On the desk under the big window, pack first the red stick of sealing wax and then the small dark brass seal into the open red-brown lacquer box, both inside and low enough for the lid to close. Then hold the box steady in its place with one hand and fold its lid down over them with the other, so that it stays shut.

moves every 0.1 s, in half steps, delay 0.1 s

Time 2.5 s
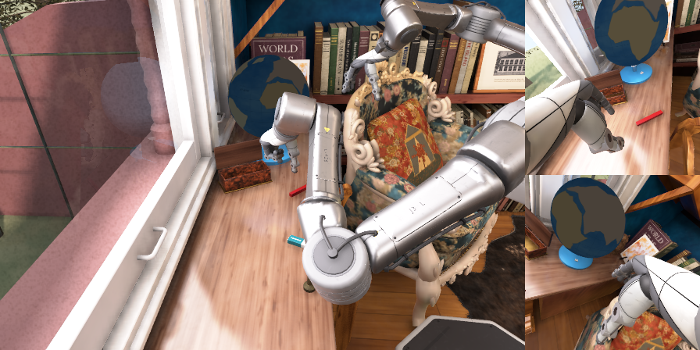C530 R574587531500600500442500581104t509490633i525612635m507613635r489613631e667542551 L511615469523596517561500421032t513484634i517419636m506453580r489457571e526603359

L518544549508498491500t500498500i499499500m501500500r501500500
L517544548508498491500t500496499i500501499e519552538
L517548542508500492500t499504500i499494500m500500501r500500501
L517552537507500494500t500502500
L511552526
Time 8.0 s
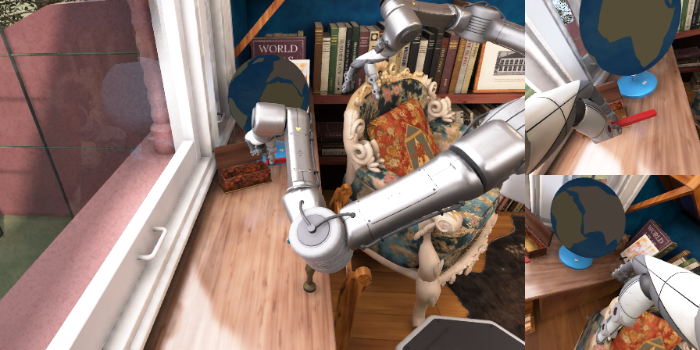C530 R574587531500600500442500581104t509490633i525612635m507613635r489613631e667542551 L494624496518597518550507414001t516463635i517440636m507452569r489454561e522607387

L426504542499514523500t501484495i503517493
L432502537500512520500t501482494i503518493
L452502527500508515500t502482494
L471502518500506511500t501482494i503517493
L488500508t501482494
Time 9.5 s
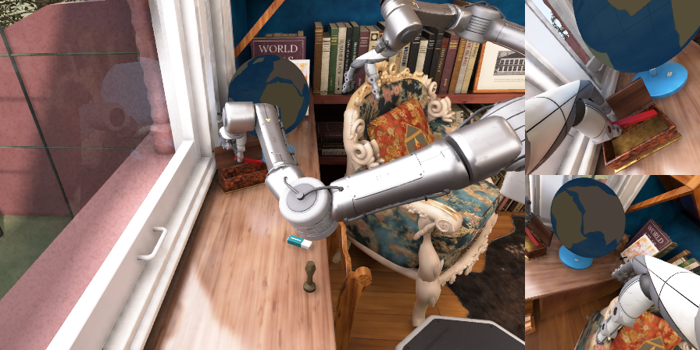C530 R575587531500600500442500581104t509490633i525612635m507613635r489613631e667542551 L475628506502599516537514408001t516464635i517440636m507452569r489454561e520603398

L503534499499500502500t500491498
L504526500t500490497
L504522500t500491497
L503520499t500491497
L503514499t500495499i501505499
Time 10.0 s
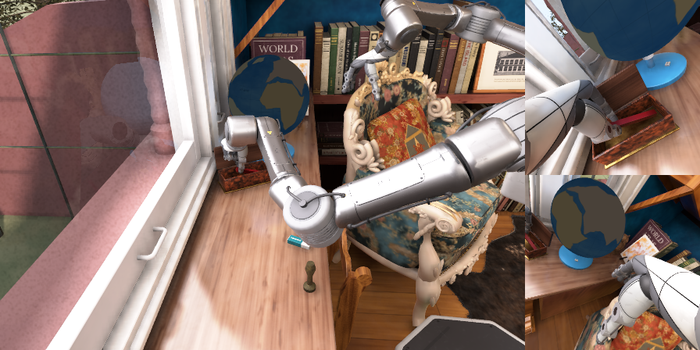C530 R574587531500600500442500581104t509490633i525612635m507613635r489613631e667542551 L475638506501599515538514408001t516464635i517440636m507452569r489454561e522607398

L503506499t500500501i500501500
Lt500501500i500499500
hold
Lt500501499i500499499
Li500499500
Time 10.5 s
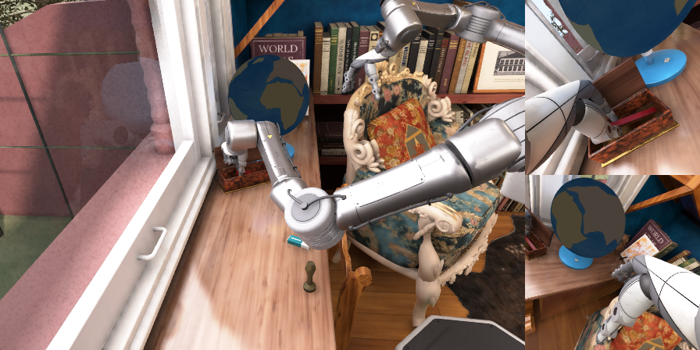C530 R574587531500600500442500581104t509490633i525612635m507613635r489613631e667542551 L475640506501599515538514408004t516466635i517439636m507452569r489454561e523608398

Lt499505500i499494500
Li499492500m500501505r500502505
Lt500502500i499494499m500500505r500503507
Lm500500505r500502507
Lm500499504r500501505
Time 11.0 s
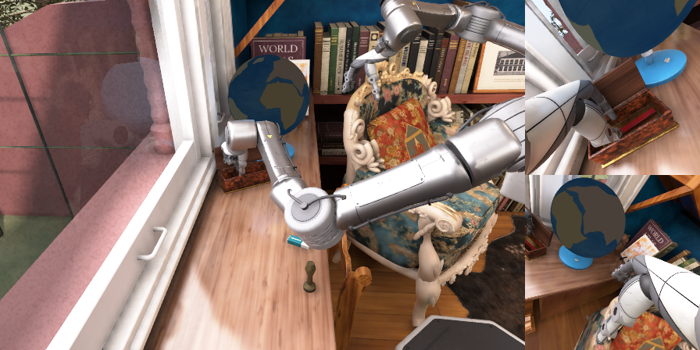C530 R574587531500600500442500581104t509490633i525612635m507613635r489613631e667542551 L475640506501599515538514408010t515469635i517433635m507452573r489456566e523608398

Lm500500502
Lm500500502r500500502
Lt500499500m500501504
Lt500495499i500502500
Lt501491498i501507498m500500499r500500497
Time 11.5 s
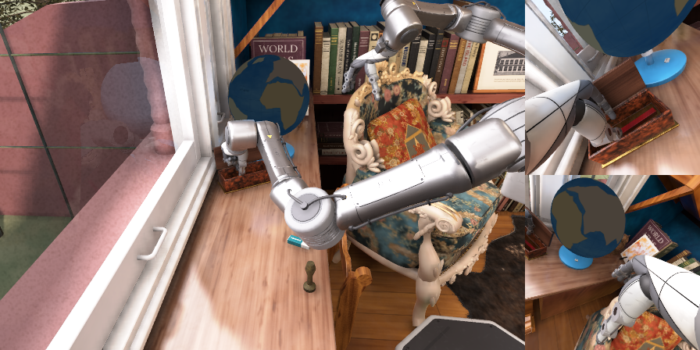C530 R574587531500600500442500581104t509490633i525612635m507613635r489613631e667542551 L475640506501599515538514408009t515468634i516432635m507453577r489456571e523608398

Lt500500501i500500501m500500501r500500501
L503484499t500503501i500497501r500500501
L503460497
L507440488500502500500t499504500i499496500
L513434475500506500500t499507500i499493500
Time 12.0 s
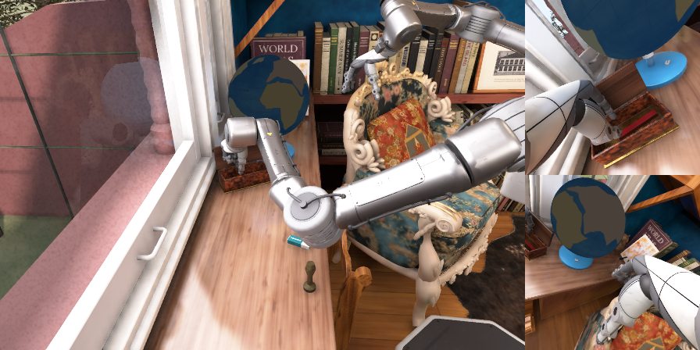C530 R574587531500600500442500581104t509490633i525612635m507613635r489613631e667542551 L475635506501599515537514408008t516467634i517432636m507453580r489456571e521606397

L520444452498512499500t498509500i499491500
L531466426496522500500t498511500i500489500
L536482409496528500500
L539488403496530498500
L539490403496530498500
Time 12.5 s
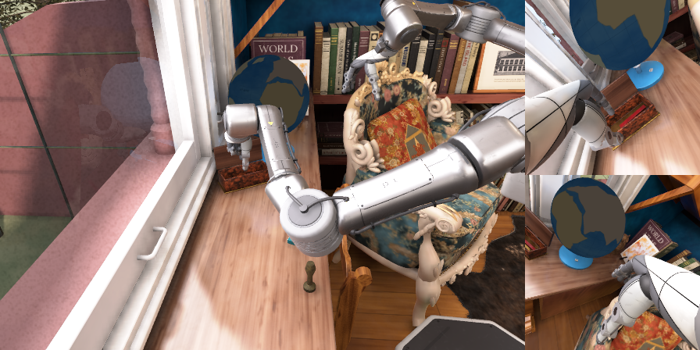C530 R574587531500600500442500581104t509490633i525612635m507613635r489613631e667542551 L482625488502599513521512403027t514479635i516419636m507453580r489456571e519599377

L539490403494530498500
L539490403494530498500
L537490403494530498500e516476426
L537490403496530498500
L539492403494530498500
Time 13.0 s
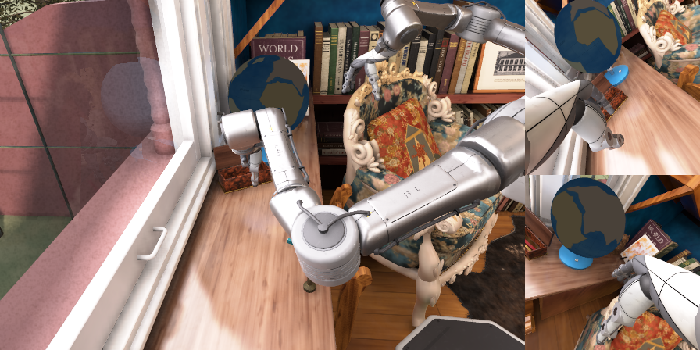C530 R574587531500600500442500581104t509490633i525612635m507613635r489613631e667542551 L491622465505599509497509400028t513480635i516418636m507453580r489456571e522593359

L539492403494530498500
L539490403494530498500
L539490403494530500500
L539490403494530500500
L539490403494530498500
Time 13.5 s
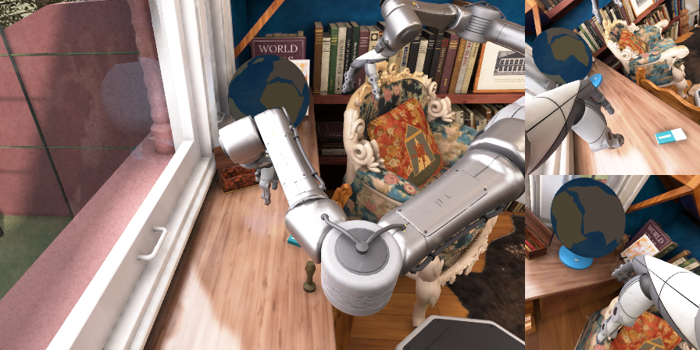C530 R574587531500600500442500581104t509490633i525612635m507613635r489613631e667542551 L501620439506600504470506405028t513480635i516418636m507453580r489456571e530586340

L539490403494530498500
L539492403494530498500
L539492403494530498500
L540492404494530500500
L540492404494530500500
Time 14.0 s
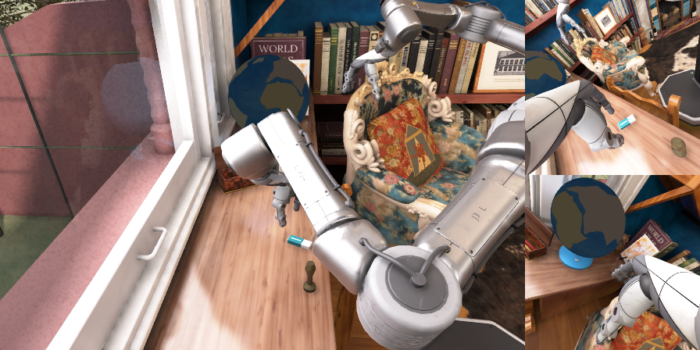C530 R574587531500600500442500581104t509490633i525612635m507613635r489613631e667542551 L511618413507600499445503416028t513480635i516418636m507453580r489456571e540585326

L536506411494526498500
L529530427494522498500
L520546452494516498500
L512546477
L505532493
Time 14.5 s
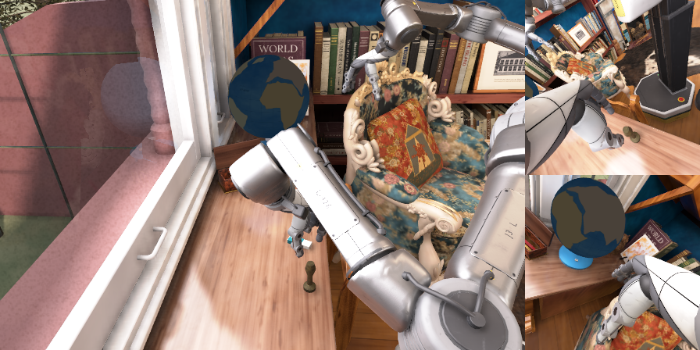C530 R575587531500600500442500581104t509490633i525612635m507613635r489613631e667542551 L519623393506600494428500430028t513480635i516418636m507453580r489456571e551589317

L503514499
hold
hold
L502508501t501496500i500502500
L502518501t501494500i500506500
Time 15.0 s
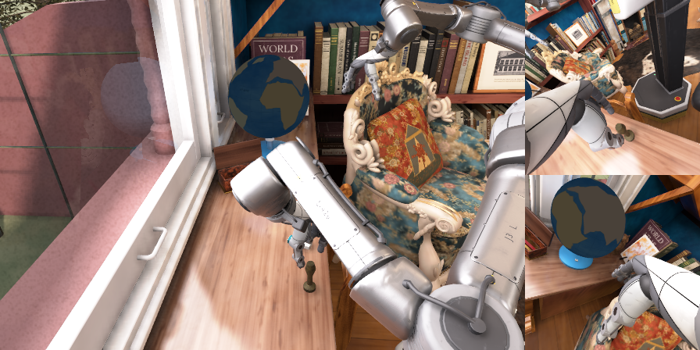C530 R574587531500600500442500581104t509490633i525612635m507613635r489613631e667542551 L519628392506600493428500431028t514480635i516418636m507453580r489456571e552591317

L503522499
L503524499501500503500t500494499i500505499
L502524501t501487497i501512497m500500497r500500497
L502522501t500500499i500501500m499500500r501500500
L502518501t499503501r500500501
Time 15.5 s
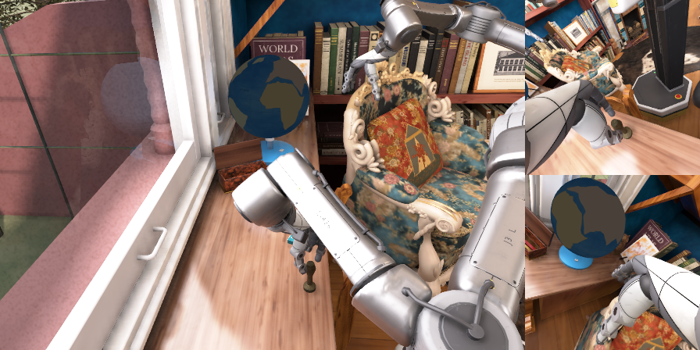C530 R574587531500600500442500581104t509490633i525612635m507613635r489613631e667542551 L519634392506600494428500431014t515470634i517427635m507453579r489456571e553594317

L503514499
L503508499m500500501
Lt500501500
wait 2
L504496500t500498500i500501500
Lt500493499i500505499m500500499r500500498
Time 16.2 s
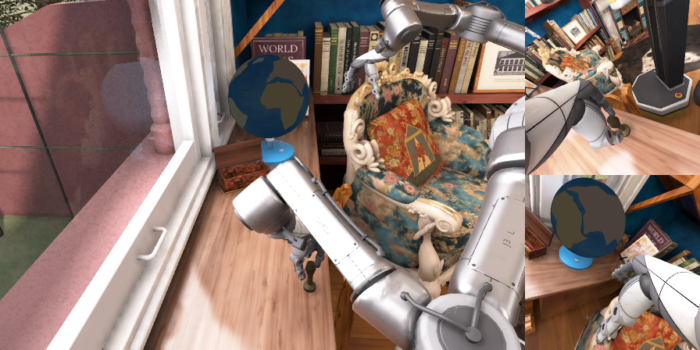C530 R574587531500600500442500581104t509490633i525612635m507613635r489613631e667542551 L519637392506600494428500431018t515474634i517425635m507453580r489456572e553596318

L504496500t500498500i499501500m500499500r500500499
Lt501497500i500503500
Lt501497500i500503500m500500501r500500501
Li500505500
Lt501496500i500504500
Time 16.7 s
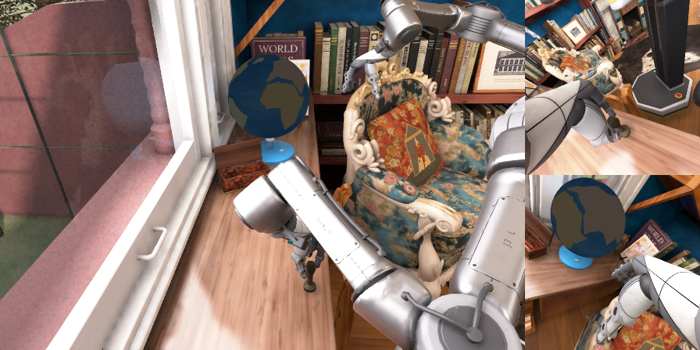C530 R574587531500600500442500581104t509490633i525612635m507613635r489613631e667542551 L519637392506600494428500431011t515469634i517430635m507453580r489456571e553596317

Li500504500
Lt500498499i500503499m500500499
Lt500494498i501507498m500500497r500500497
Lt500492498i501507498m500500496
L502492501t501491498i501507498r500500497
L502470501t501491498m500500497r500500497
L501446503t500492498i501507498m500500497r500500497
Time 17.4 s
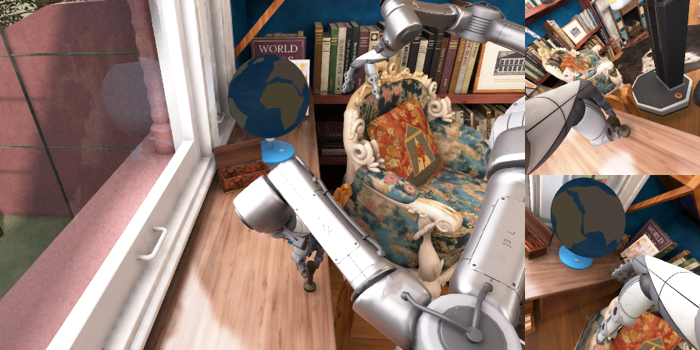C530 R574587531500600500442500581104t509490633i525612635m507613635r489613631e667542551 L519637393506600494428500431008t516467634i517432635m507453577r489456569e553595317

L496432516500496500500t500492498i501508498m500500497r500500497
L486430538500490500500t500493498m500500497r500499497
L473454564500484500500
L463480587502478501500t500493498m500500497r500499497e446478545
L459494598501474503500t500493498m500500497r500499497e446482551
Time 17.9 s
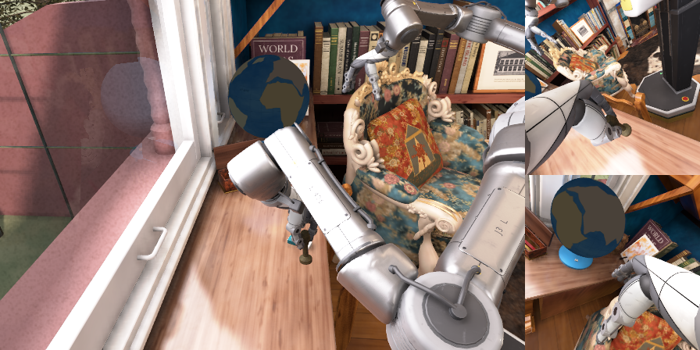C530 R575587531500600500442500581104t509490633i525612635m507613635r489613631e667542551 L515622403506600494434499424005t516465634i517434635m507453573r489455564e543587324

L458496599503474503500t500493498m500500497e449486554
L459494598503474503500t500493498m500499497r500499498
L459494598503472503500t500493498r500499499
L459496598503474503500t500494498
L459496598502474505500t500494498
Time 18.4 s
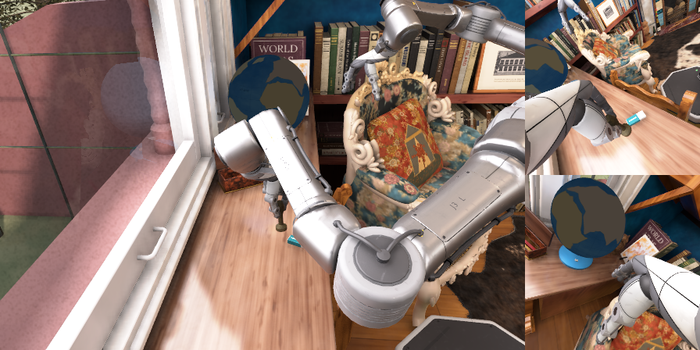C530 R574587531500600500442500581104t509490633i525612635m507613635r489613631e667542551 L502621430506600495455499411005t516465633i517434635m507452568r489454560e529584340

L458496599504474506500t500494498
L458496599505474504500t500493499
L459496598503474503500t500493499
L458498599502472505500t500493499
L460496600502474505500t500493498
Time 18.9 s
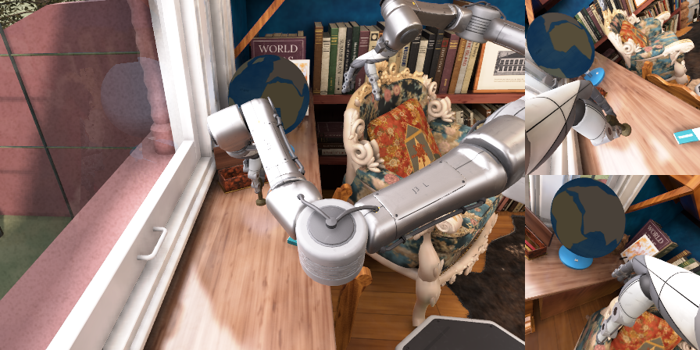C530 R574587531500600500442500581104t509490633i525612635m507613635r489613631e667542551 L491621453505600497475498403005t516465634i517434635m507452568r489454560e521586357

L461496598503474503500t500493498
L460496600503474503500t500493498
L460496600502474505500t500493498i501507498
L460496600502474505500t500493498
L461496597502474505500t500493498
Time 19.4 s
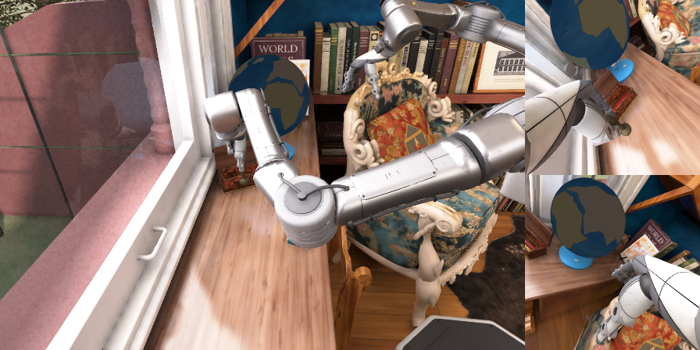C530 R574587531500600500442500581104t509490633i525612635m507613635r489613631e667542551 L479620480505600499499499400005t516464634i517434635m507452568r489454560e516590382

L467498584502478505500t500493498
L476498568502482505500t500493498
L486498544502488505500t500493498
L494496526500494504500t500493498
L498498510t500493498
